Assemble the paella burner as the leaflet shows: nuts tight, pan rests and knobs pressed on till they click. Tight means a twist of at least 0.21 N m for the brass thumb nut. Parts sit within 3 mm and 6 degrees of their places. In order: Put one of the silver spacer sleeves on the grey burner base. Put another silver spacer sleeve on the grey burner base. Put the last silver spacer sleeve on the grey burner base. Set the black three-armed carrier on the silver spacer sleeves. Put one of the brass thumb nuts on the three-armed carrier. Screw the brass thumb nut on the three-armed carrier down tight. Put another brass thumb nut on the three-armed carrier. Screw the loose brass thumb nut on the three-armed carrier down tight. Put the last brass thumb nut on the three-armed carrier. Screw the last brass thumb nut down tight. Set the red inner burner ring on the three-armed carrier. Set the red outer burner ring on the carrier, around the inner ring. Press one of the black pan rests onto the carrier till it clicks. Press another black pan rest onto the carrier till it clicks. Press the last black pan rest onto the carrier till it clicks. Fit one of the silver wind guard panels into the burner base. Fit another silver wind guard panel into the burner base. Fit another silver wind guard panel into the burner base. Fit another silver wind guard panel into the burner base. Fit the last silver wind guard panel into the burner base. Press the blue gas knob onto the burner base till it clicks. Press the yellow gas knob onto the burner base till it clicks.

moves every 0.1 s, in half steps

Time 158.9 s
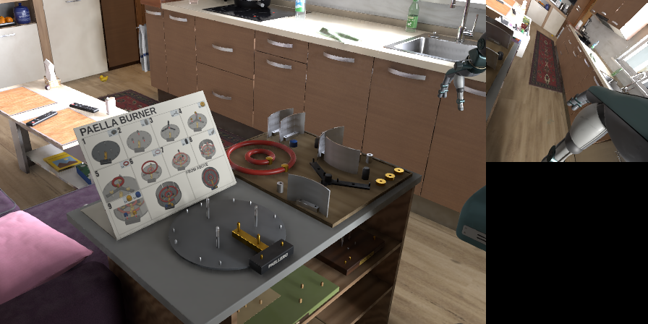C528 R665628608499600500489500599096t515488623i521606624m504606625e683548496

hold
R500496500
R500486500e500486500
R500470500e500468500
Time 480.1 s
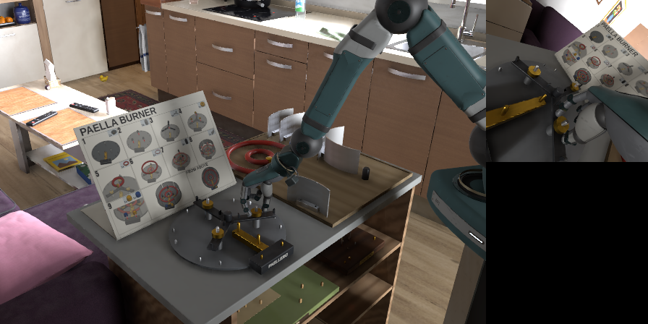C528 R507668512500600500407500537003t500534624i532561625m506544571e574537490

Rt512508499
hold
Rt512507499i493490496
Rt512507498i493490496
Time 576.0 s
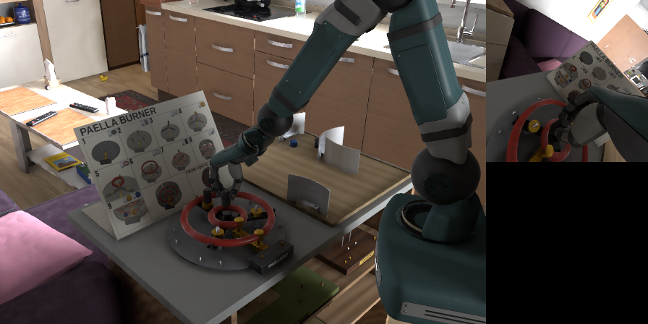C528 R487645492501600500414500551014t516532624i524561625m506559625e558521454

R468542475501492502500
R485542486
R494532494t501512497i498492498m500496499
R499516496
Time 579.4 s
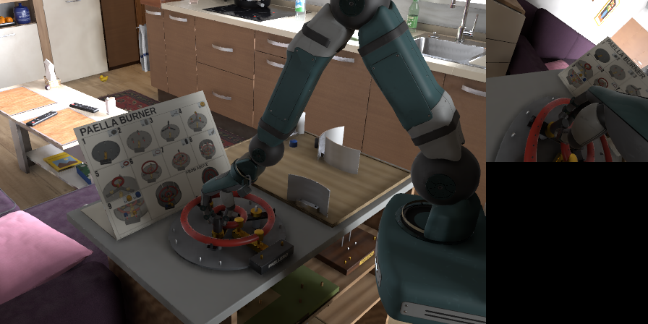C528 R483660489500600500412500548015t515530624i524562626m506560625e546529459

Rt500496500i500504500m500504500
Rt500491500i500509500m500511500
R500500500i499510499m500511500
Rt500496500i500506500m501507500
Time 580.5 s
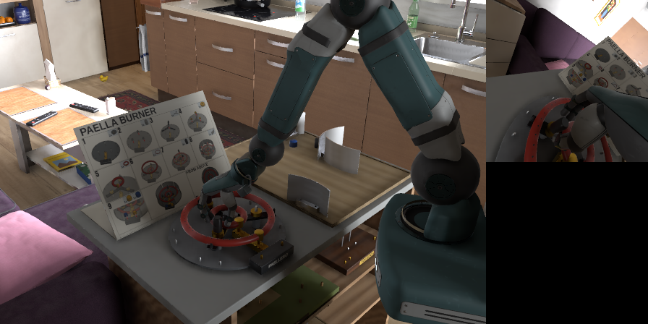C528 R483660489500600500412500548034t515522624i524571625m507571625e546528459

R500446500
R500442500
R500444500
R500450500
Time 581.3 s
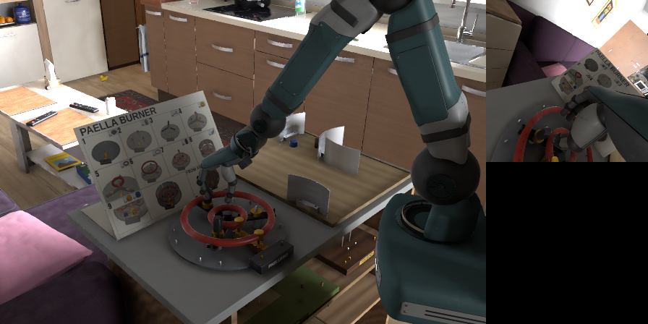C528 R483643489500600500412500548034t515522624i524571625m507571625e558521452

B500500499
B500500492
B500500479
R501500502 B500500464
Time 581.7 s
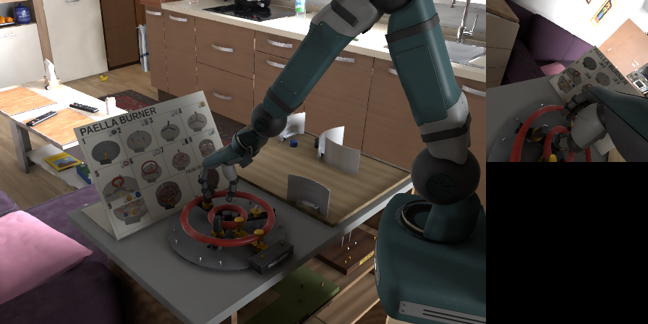C528 R485643492500600500414500550034t515522624i524571625m507571625e558521453

B500500450
R501500502 B500500439
B500500430
R501500502 B500500425
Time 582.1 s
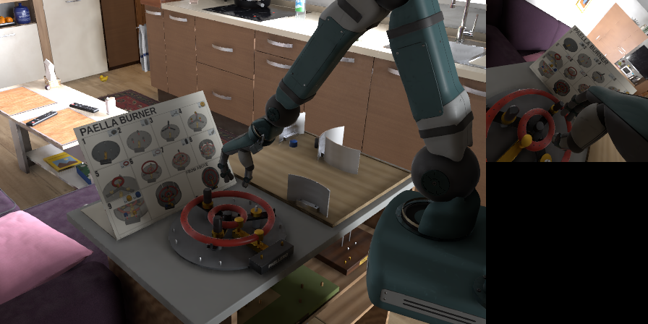C528 R497643511500600500423500564034t515522624i524571625m507571625e563521460

B500500424
B500500425
B500500430
B500500439
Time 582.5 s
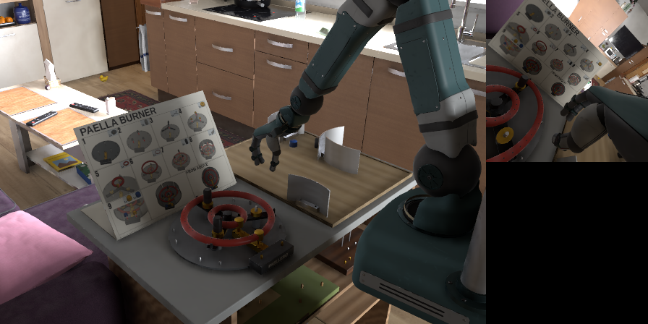C528 R516643532500600500439500579034t515522624i524571625m507571625e570521468

B500500451
B500500464
R499500499 B500500478
hold
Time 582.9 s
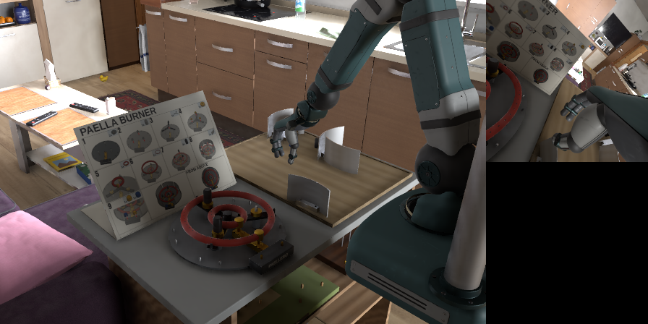C528 R528643541500600500448500585034t515522624i524571625m507571625e574521471

R498500499
hold
hold
hold
E504500
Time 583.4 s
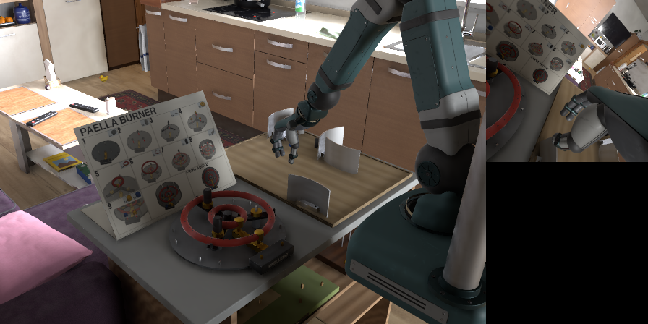C528 R528643540500600500448500585034t515522624i524571625m507571625e574521471

E520500
E547500
E580500
E612500
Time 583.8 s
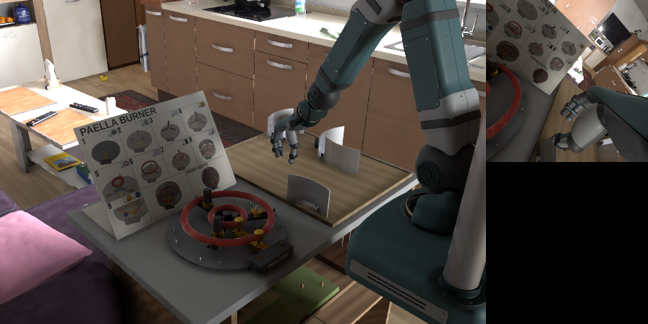C528 R528643540500600500448500585034t515522624i524571625m507571625e574521471

E637500
E655500
E662500
E660500
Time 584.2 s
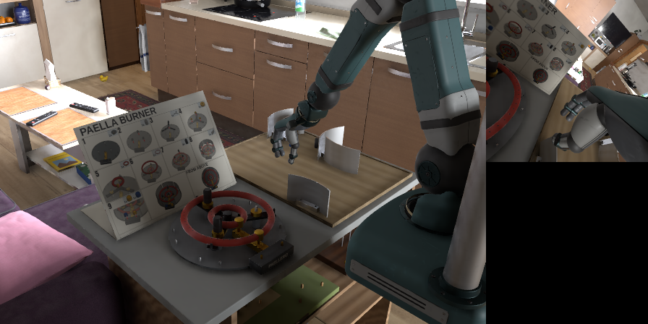C528 R528643540500600500448500585034t515522624i524571625m507571625e574521471

E647500
E626500
E597500
E563500
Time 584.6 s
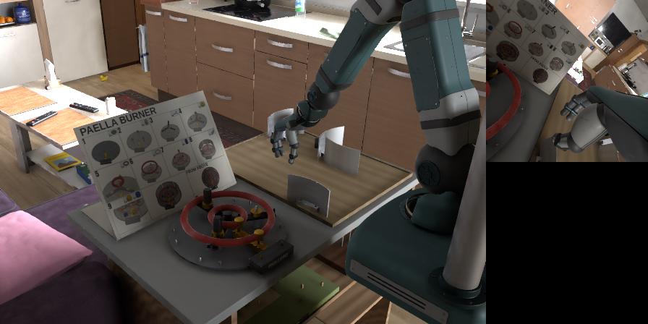C528 R528643540500600500448500585034t515522624i524571625m507571625e574521471

hold
hold
hold
hold
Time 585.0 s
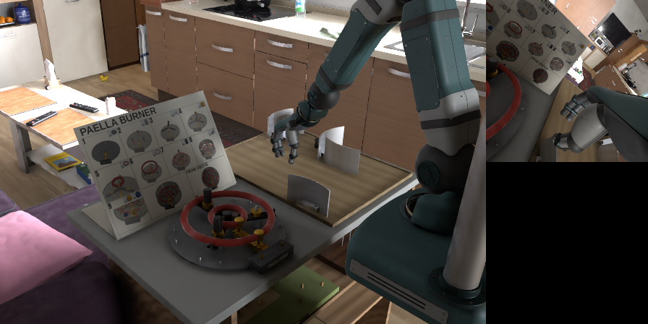C528 R528643540500600500448500585034t515522624i524571625m507571625e574521471

hold
hold
R511500524500506500500
R522500550498510499500
R530500575498514499500
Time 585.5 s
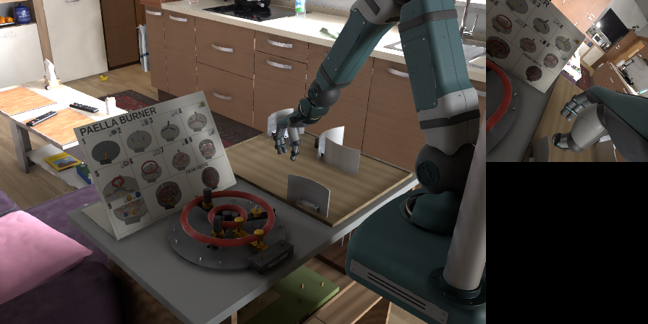C528 R530643547500600499452501588034t515522624i524571625m507571625e574522474

R535500588498516499500
R542500597498518499500
R544500603497518498500t500499500i500501500m500501500
R545500606497516498500
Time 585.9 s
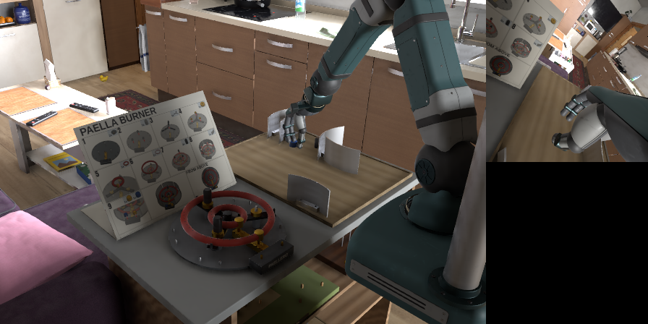C528 R537644564501600497462503593035t515522624i524571625m507572625e574527484

R547500607497516498500
R548498606497516498500
R548498606497514498500
R547500607497512498500
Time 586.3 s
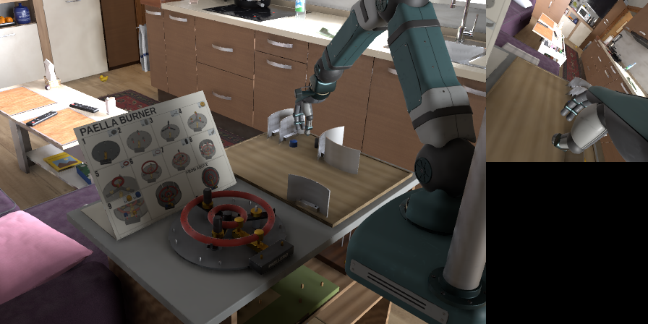C528 R547643589502600493474508596036t515521624i524572625m507572625e576535496

R548500606497512498500t500499500i500501500m500501500
R548500606496512499500
R546500605496512499500
R543500605498510499500
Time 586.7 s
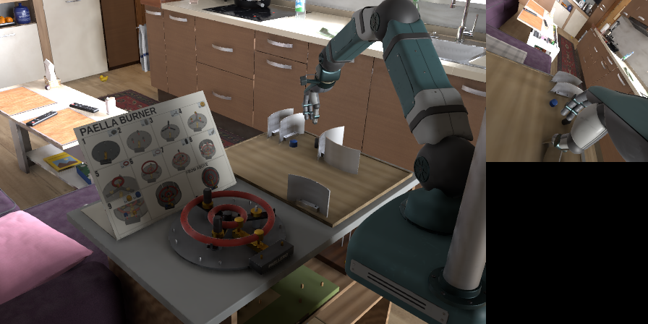C528 R556643611502599488482512598038t515521624i524573625m507573625e578548509

R545500606498510499500
R542504600498508499500
R539510590500508500500
R529526572500506500500
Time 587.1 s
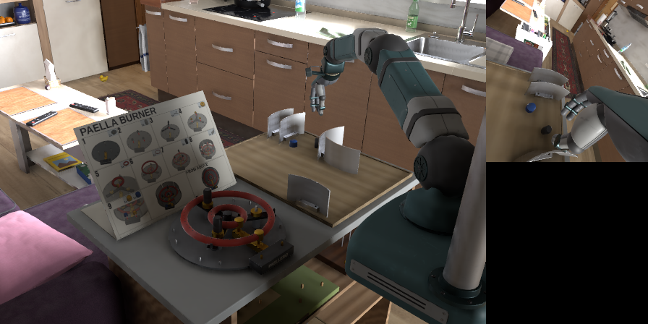C528 R565645630502599486488514598038t515521624i524573625m507573625e581570522

R522540550500504500500
R511548527
R503544509
R501526503
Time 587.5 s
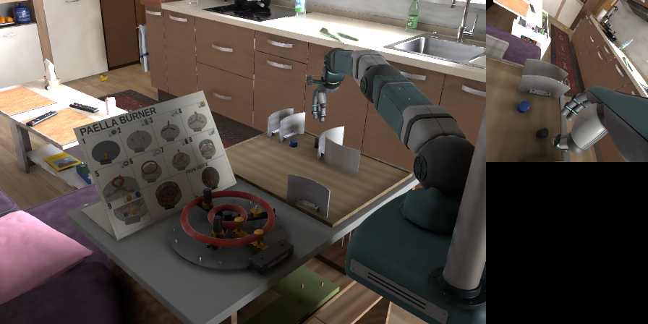C528 R567654635502599485489515598038t515521624i524573625m507573625e582589527

hold
hold
R500500500
R499502497
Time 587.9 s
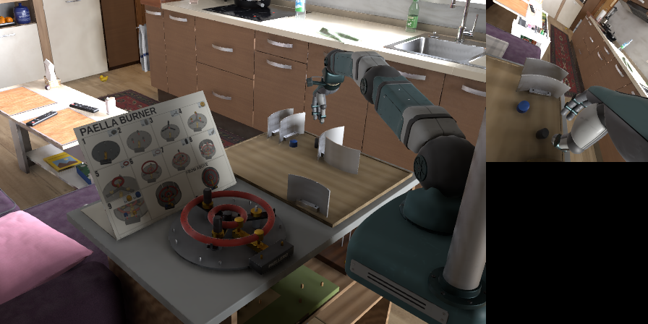C528 R567655635502599486489514598038t515521624i524573625m507573625e582589527

R499512490
R498524482
R498542484
R499558494
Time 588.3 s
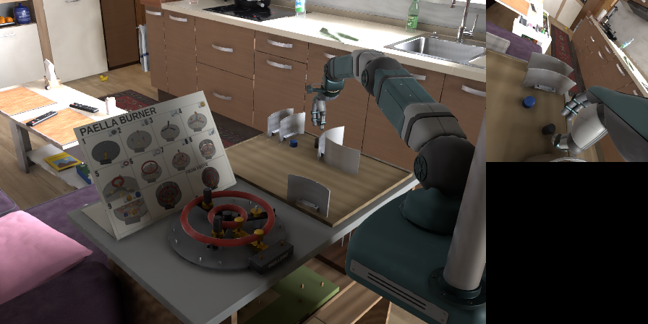C528 R566661633501599486489514598038t515521624i524573625m507573625e582584526

R500564500
R500556500
R500542500
R500532500
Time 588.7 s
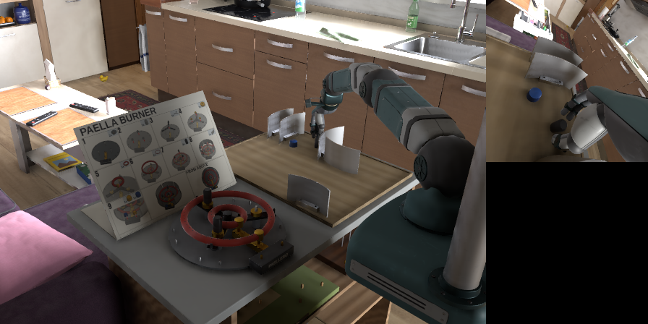C528 R566672633501599486489514598038t515521624i524573625m507573625e582592527

R500516500
hold
R500498500
hold
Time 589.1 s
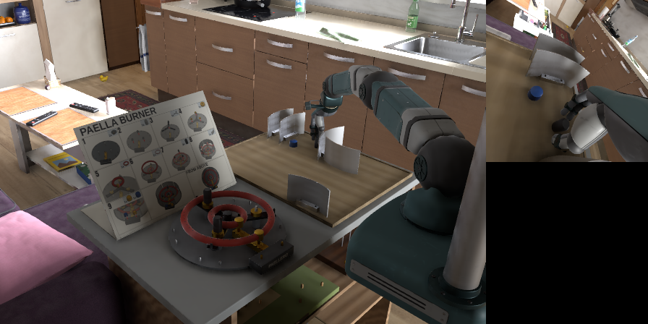C528 R566673633501599486489514598038t515521624i524573625m507573625e582593527

Rt500505500i500495500m500496500
hold
Ri500495500m500496500
Rt500503500i500495500m500496500
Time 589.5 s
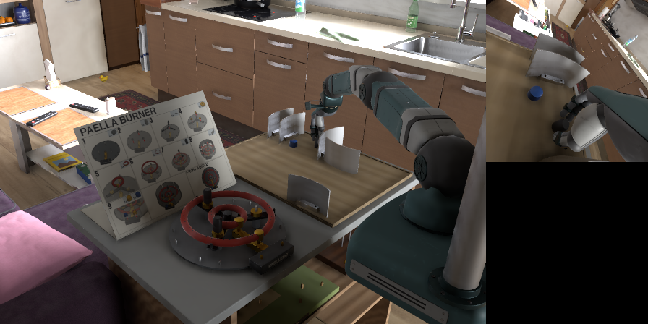C528 R566673633501599486489514598028t515525624i524568625m507569625e582593527

Rt500503500i500495500m500496500
Rt500503500i500495500m500496500
Rt500504500i500495500m500496500
Ri500495500m500496500
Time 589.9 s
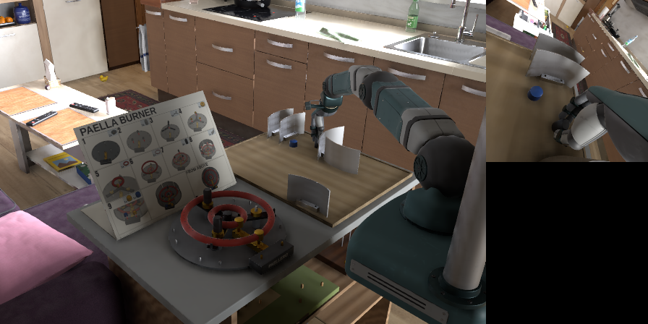C528 R566673633501599486489514598019t515529624i524562626m507564625e582593527

Rt500504500i500494500m500496500
Rt500499500i499500500m500495500
Rt500501500i499498499m500499500
Rt501509498i499495498m500498499
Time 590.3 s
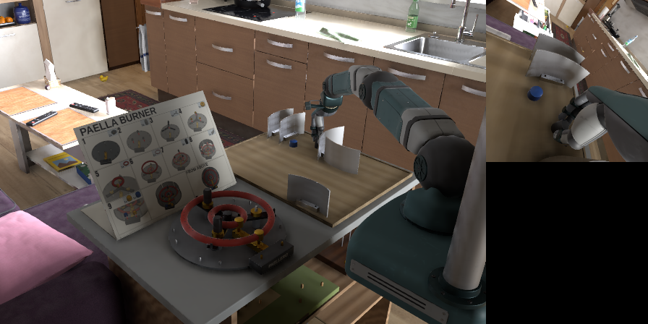C528 R566673633501599486489514598018t515528625i524560626m507561625e582593527

Rt502516496i499492498m499496498
Rm499495498
Rt501514496i499492497m500494497
R500496500i499491497m500493497
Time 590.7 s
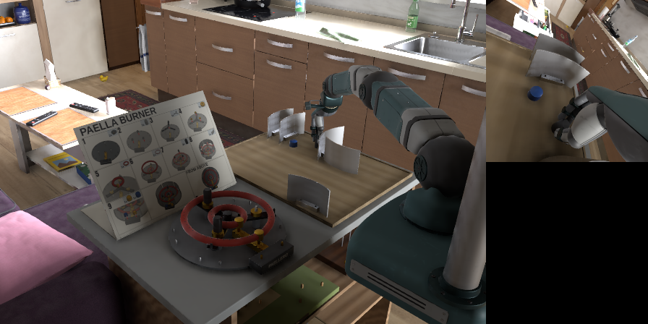C528 R566673633501599486489514598014t515531624i524559626m506561625e582593527

R500474500t501514496
R500448500
R501422498t502515495
R498408496t502514496i498493498
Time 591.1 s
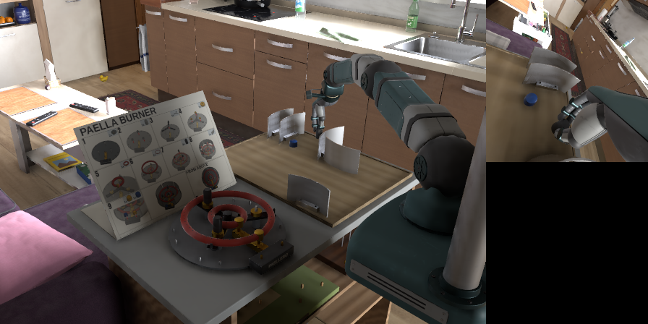C528 R566661633501599486489514598014t515531624i525559626m506561625e582586527

R493398486500498500500
R485404468t502513496
R470428440500494500500t502514496i498492497
R458462415500492500500t502516495i498491497m500492497
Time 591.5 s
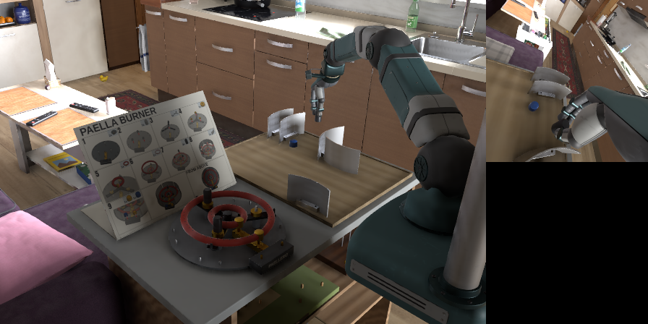C528 R562645624502599487486513598014t515531624i525559626m506561625e581566521

R451484400500490500500t502514496m500493497
R450496398498490499500t502516495m499492497
R450500398497488501500t502518494i497490496m499491496
R447500398498488499500t503519494
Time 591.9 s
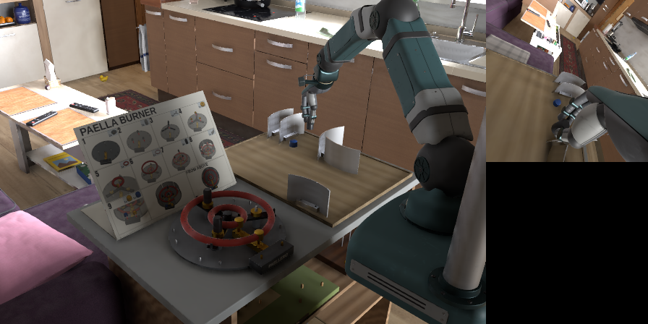C528 R552643603503599488479513597013t515531624i524558626m506561625e578546508

R447500398498488499500
R447500398498486499500
R447502398498486499500
R447502398497486501500
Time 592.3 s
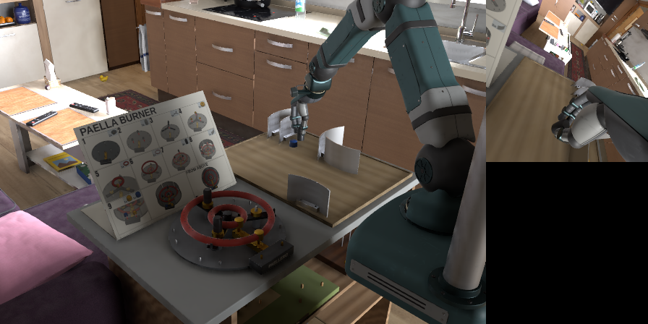C528 R542644582504599488469513594013t515532624i524559626m506561625e575535496

R447500398497484501500
R447500398498482499500
R446500397498482499500
R446500397497482501500
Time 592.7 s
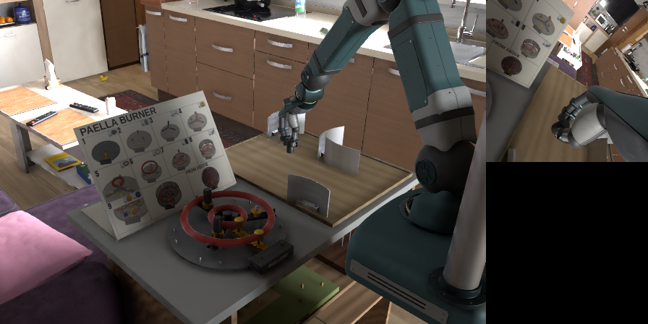C528 R532643560506599488457513589013t515532624i524559626m506561625e572528485

R446500397497480501500
R444500399498478499500
R444500399500478500500
R444502396499478502500
